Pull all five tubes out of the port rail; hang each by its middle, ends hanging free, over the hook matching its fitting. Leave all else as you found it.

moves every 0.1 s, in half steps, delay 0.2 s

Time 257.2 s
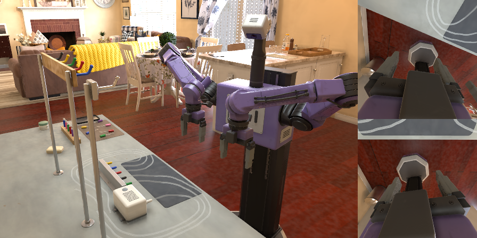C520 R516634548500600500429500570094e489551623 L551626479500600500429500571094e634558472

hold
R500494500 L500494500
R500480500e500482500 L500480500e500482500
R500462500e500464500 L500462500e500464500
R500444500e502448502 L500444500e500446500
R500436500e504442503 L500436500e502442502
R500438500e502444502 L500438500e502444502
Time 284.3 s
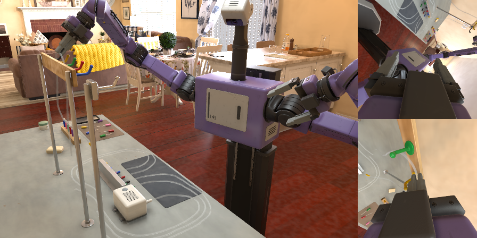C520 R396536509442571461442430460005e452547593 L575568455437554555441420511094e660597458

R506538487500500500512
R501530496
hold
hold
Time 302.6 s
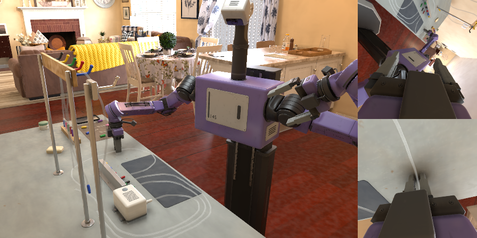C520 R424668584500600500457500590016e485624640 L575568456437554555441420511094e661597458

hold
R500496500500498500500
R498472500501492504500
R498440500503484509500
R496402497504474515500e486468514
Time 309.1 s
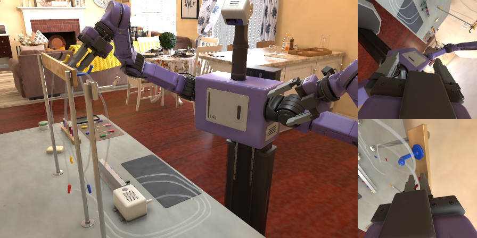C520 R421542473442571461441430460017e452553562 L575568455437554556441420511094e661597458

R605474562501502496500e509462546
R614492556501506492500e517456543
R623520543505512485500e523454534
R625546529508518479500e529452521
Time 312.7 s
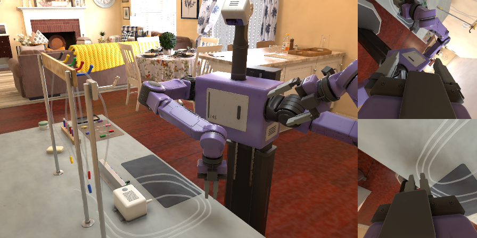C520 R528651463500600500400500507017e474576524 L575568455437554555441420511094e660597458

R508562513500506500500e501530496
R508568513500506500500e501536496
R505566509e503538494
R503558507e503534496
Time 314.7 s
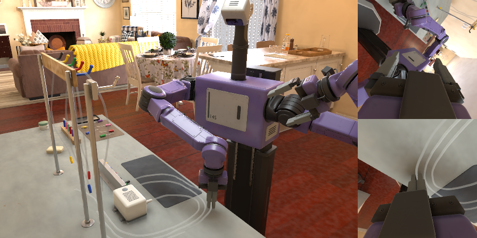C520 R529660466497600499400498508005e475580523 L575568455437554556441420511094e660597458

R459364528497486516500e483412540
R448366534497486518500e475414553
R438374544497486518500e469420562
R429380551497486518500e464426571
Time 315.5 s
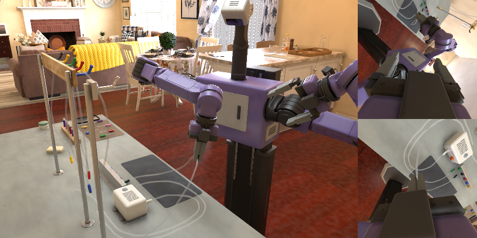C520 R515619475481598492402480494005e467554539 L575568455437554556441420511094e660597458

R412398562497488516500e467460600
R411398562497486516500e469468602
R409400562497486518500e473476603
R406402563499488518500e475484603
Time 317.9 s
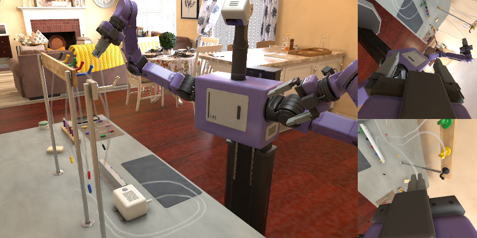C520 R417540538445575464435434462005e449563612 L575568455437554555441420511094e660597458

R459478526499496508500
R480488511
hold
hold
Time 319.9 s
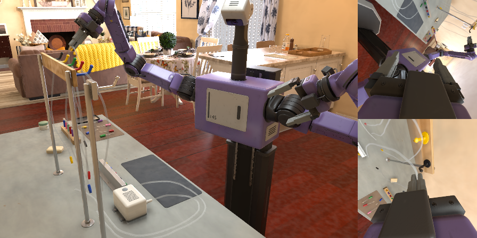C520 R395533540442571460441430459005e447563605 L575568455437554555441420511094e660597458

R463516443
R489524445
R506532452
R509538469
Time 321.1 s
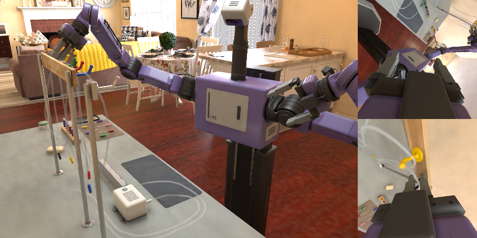C520 R385543524441571460442429460017e444564597 L575568455437554555441420511094e660597458

hold
hold
hold
hold
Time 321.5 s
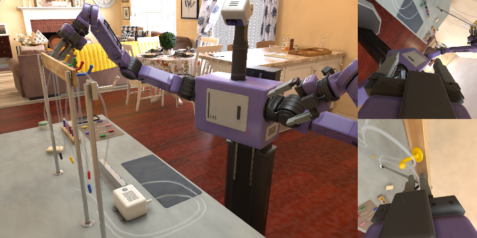C520 R385543524441571460442429460017e444565597 L575568455437554555441420511094e660597458

hold
hold
hold
R522490516
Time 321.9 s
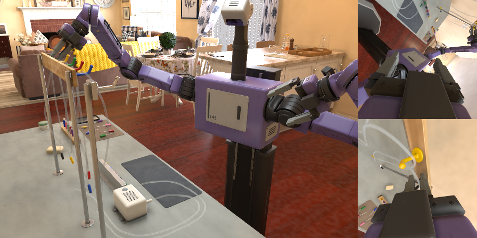C520 R385543524441571460442429460017e444564597 L575568455437554555441420511094e660597458

R545480532
R573468551e508500540
R591464560500502498500
R606472554499506496500
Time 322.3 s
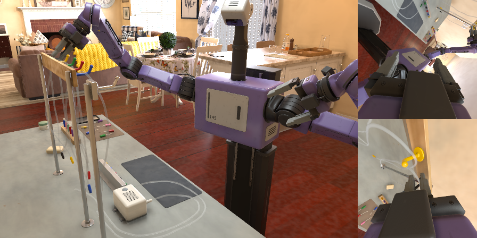C520 R387542525441571460442429460017e445564599 L575568455437554556441420511094e660597458

R617490540499512492500
R625514519498520486500
R630534499499526482500
R627552479500530478500
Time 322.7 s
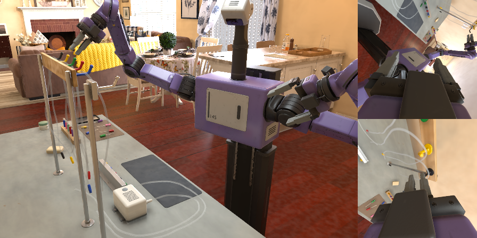C520 R403537534441571461440429462017e447564606 L575568456437554556441420511094e661597458

R620564463500532478500
R608576449500532478500e507470483
R597582439499530480500e503470470
R589588432499528480500e501472460
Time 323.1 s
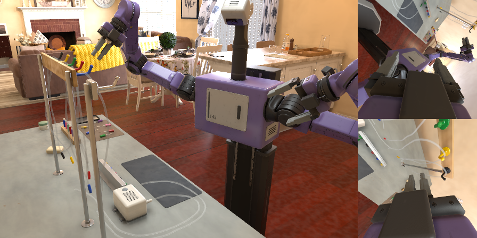C520 R423544532443576469429435473017e449560609 L575568456437554556441420511094e661597458

R583590427499528480500e500470451
R580592424497528479500e499470443
R578592422497528479500e499472435
R576594421497528481500e500474427
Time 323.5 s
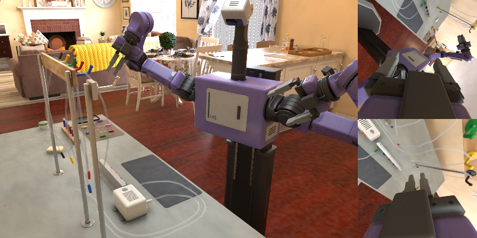C520 R438557522447582478419444486017e450555604 L575568455437554555441420511094e660597458

R574594421497528481500e501476421
R574592421497528481500e504478416
R576592420497528479500e507484410
R576592420497528479500e510490404
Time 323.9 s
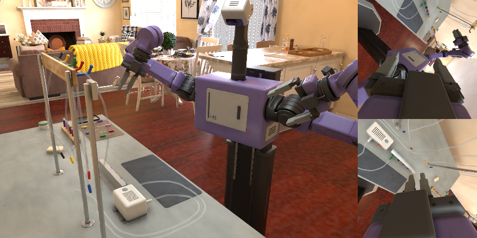C520 R451572509453587485412452500017e450551593 L575568455437554555441420511094e660597458

R576592420497528481500e513496401
R576592420497528481500e515502399
R578592420497528481500e517508399
R579592418495528481500e521514398
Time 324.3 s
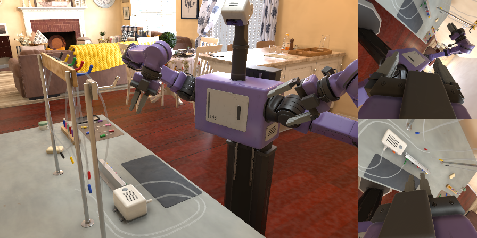C520 R463587497460591492409462515017e451548578 L575568455437554555441420511094e660597458

R579592418495528481500e523522398
R577592418495528479500e527530401
R577592418495528479500e531536402
R577592418497528479500e534542404
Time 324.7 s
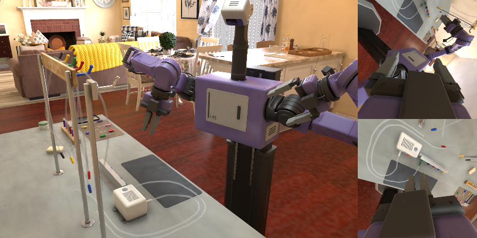C520 R475602484468595496409471531017e455549561 L575568455437554555441420511094e660597458

R577590418497528481500e538546407
R579592418495528481500e541552412
R576592420495528481500e544558416
R574598421495528481500e545564422
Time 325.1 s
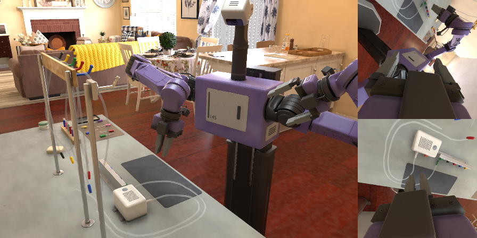C520 R487616471478598500413481545017e461555545 L575568455437554555441420511094e660597458

R569602424495528481500e546570429
R565608430495528481500e545574437
R559608437495528481500e543574446
R549598447495524483500e538568458
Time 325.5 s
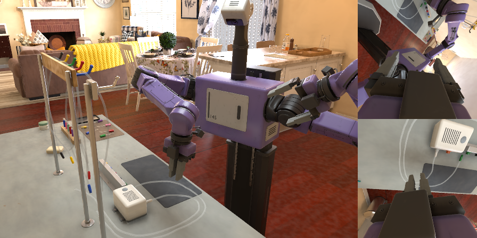C520 R501634457490599502421491561017e471568529 L575568455437554555441420511094e660597458

R539582460496520485500e529560470
R522552475
R510526488497506495500
R503508494
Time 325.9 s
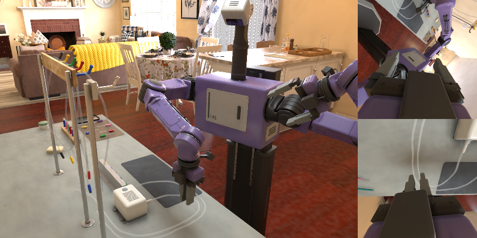C520 R508648449498600502429497570017e475576524 L575569455437554555441420511094e660597458

hold
hold
hold
R508520503500502500500
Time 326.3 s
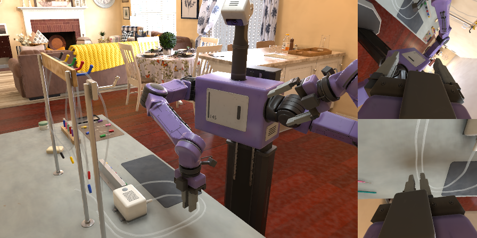C520 R510651448500600500431500572017e477578523 L575568455437554555441420511094e660597458

R517540509
R522562512
R521570510500502500500e507536493
R515568507
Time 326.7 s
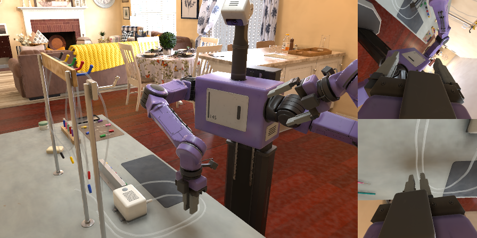C520 R511655448500600500431500572017e477579522 L575568455437554555441420511094e660597458

R508558503
R504542503
R500528502
hold
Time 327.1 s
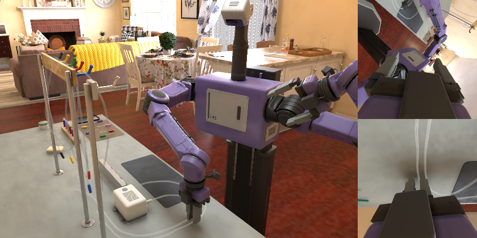C520 R513665449500600501432499573017e478585521 L575568455437554555441420511094e660597458

hold
hold
R500504500500500500483
hold
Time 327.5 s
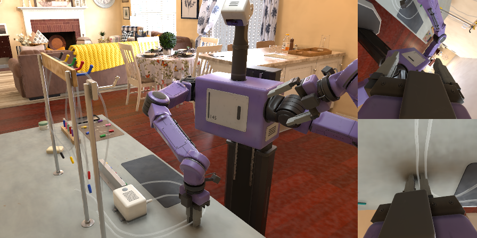C520 R513668449500600500432500573017e479586521 L575568456437554555441420511094e660597458

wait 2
R500498500
R498474502501494504500
R498442502501488508500e498470502
R493404503502480512500
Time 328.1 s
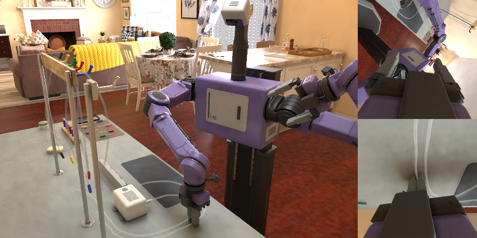C520 R514668449500600500432500573005e479586521 L575568456437554555441420511094e660597458

R491378507501474516500
R482362511503470519500e498422512
R477358516503468521500e497416518
R468358523505466521500e491418527
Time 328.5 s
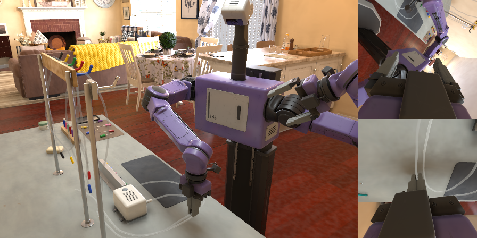C520 R513656450494600500425496567005e478579522 L575568455437554556441420511094e661597458

R459360530505466521500e486418534
R451364538505466521500e481422541
R444368543505468521500e475426551
R437374550505468521500e470430558
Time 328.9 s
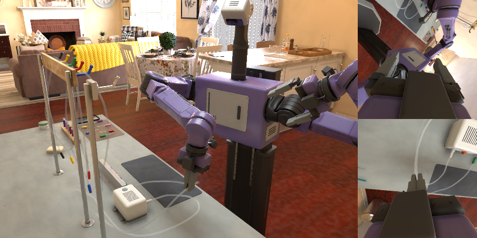C520 R508633453483599499416486552005e476566526 L575568455437554556441420511094e660597458

R432378554505468521500e469434564
R430380555503468521500e468438570
R428380555503470521500e470444572
R426380556503470521500e469452574
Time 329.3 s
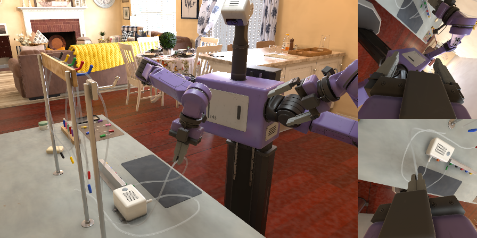C520 R497610461471596496409474533005e470552537 L575568455437554556441420511094e660597458

R425382558505468521500e471458576
R423386560504468523500e468464580
R421388562504468523500e470472580
R416392563505468521500e468480582
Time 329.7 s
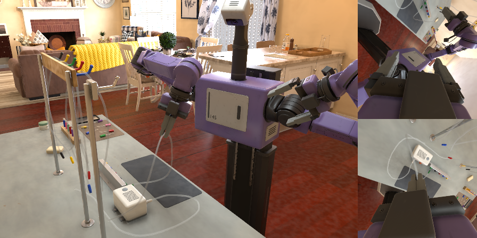C520 R487593469463593491408465519005e466546547 L575568455437554556441420511094e660597458

R414394563503468521500e468488584
R410398564503470521500e468494584
R410400566503470521500e468502582
R408404568505470521500e468510580
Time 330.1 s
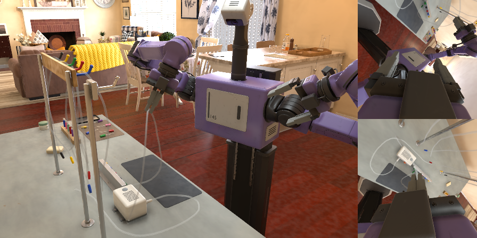C520 R474576478455588485411454502005e461543560 L575568455437554556441420511094e660597458

R406406567505468521500e469518576
R403410569503468521500e469526574
R403412571503470521500e470532568
R403416571503470521500e473534564
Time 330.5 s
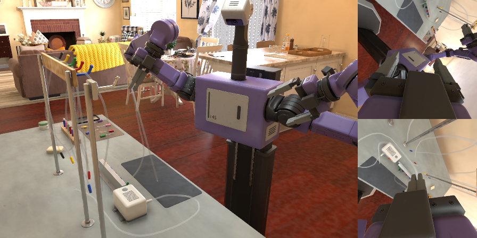C520 R460560489448583478418445486005e455544573 L575568455437554556441420511094e660597458

R401418571503470521500e479528565
R403420569503470521500
R408422568503472521500
R421434558501476518500
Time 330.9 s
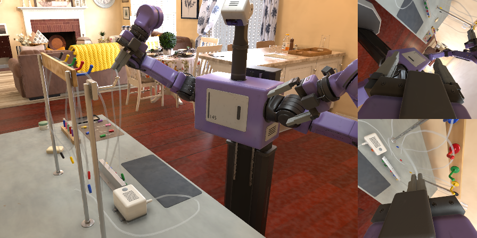C520 R444546500444577469428437472005e450549584 L575568455437554555441420511094e660597458

R440450545502482514500
R463470526
hold
hold
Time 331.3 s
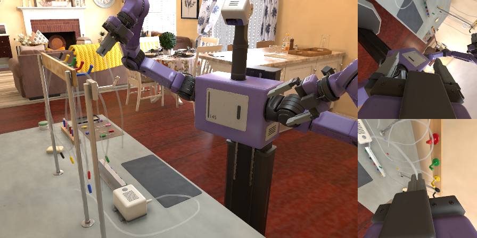C520 R430535510442572461439430461005e448553591 L575568456437554555441420511094e661597458

hold
hold
hold
hold
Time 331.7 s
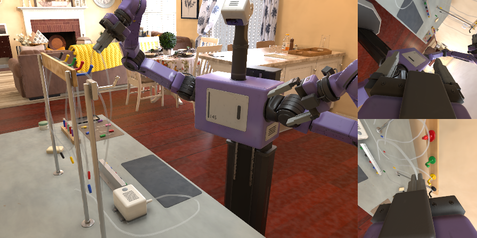C520 R428533511441571461442429460005e448553592 L575568455437554555441420511094e661597458

R500500500
hold
hold
hold
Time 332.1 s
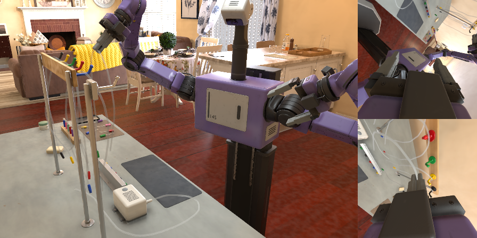C520 R428533511441571461441429460005e448553592 L575568455437554555441420511094e661597458

hold
hold
R476500484
R453500468e492512462
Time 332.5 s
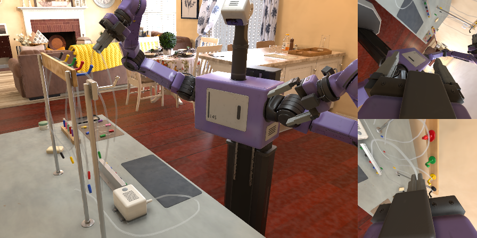C520 R428533511441571461441429460005e448553592 L575568455437554555441420511094e661597458

R429500452e491516446
R418500444e492516440
R416502443e496512440
R422502444e500508441
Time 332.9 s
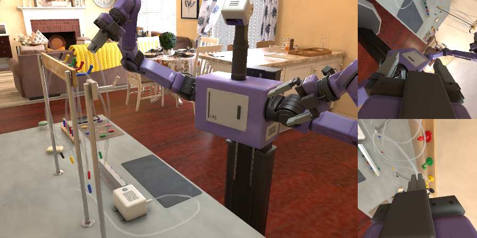C520 R423533507442571461441430460005e448554587 L575568456437554555441420511094e660597458

R438508445e501510445
R454514446e502510452
R478524450
R497534457
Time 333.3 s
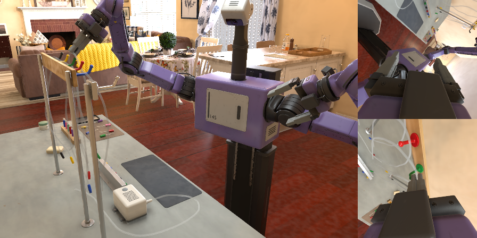C520 R410534498442572461441430460005e447555577 L575568455437554555441420511094e660597458

R507540471
R507542485498498500512
R503532494
hold
